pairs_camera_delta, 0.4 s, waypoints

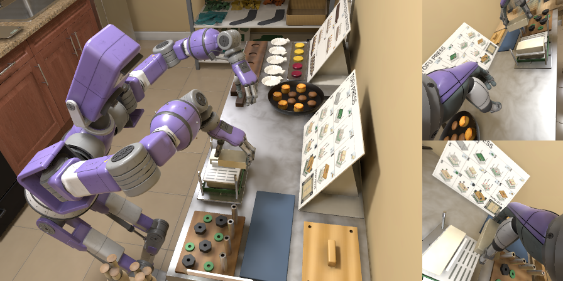R 71 45 1128, 10 75 65, 97 7 -23, 87, tips 15 -7 125, 21 96 127, 4 95 125, -12 94 122. L 128 -158 1371, 10 76 64, -52 -51 68, 42, tips 15 -18 125, 23 -76 125, 6 -75 126, -10 -40 66. Base. Camera 936, -10 -75 -65

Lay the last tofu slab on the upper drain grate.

R: position x=-36 y=+21 z=+46 rotation rx=-0.2 ry=-0.7 rz=+0.0 grip=-16 thumb thumb_x=+0 thumb_y=+9 thumb_z=+2 index index_x=+0 index_y=-3 index_z=-1 middle middle_x=+0 middle_y=+0 middle_z=+0 ring ring_x=+0 ring_y=-1 ring_z=+0 | L: position x=+0 y=+0 z=+0 grip=+1 thumb thumb_x=+0 thumb_y=+0 thumb_z=+0 index index_x=+0 index_y=+0 index_z=+0 ring ring_x=+0 ring_y=+0 ring_z=-1
